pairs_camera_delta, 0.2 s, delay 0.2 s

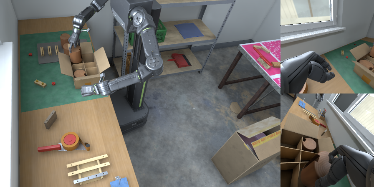R -485 -341 1655, -13 65 75, -36 67 -65, 54, tips 13 -3 104, 17 35 53, 2 92 106, -9 32 50, -18 32 45. L -319 -25 1330, -20 8 98, 98 -4 20, 7, tips 17 -29 105, 18 -49 105, 3 -49 105, -11 -50 102, -23 -57 92. Base. Camera 1336, 12 -64 -76

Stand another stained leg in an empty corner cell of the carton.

R: position x=-3 y=+6 z=+8 rotation rx=+0.0 ry=+0.0 rz=+0.1 grip=-15 thumb thumb_x=-1 thumb_y=+12 thumb_z=+1 index index_x=+0 index_y=-1 index_z=+0 middle middle_x=+1 middle_y=-16 middle_z=+2 ring ring_x=+0 ring_y=-1 ring_z=+0 little little_x=+1 little_y=-1 little_z=+0 | L: position x=+0 y=+0 z=+0 grip=+1 thumb thumb_x=+0 thumb_y=+0 thumb_z=+0 middle middle_x=+0 middle_y=+0 middle_z=+0 ring ring_x=+0 ring_y=+0 ring_z=+0 little little_x=+0 little_y=+0 little_z=+0 | base forward=+0 left=+0 turn_left=+0.0
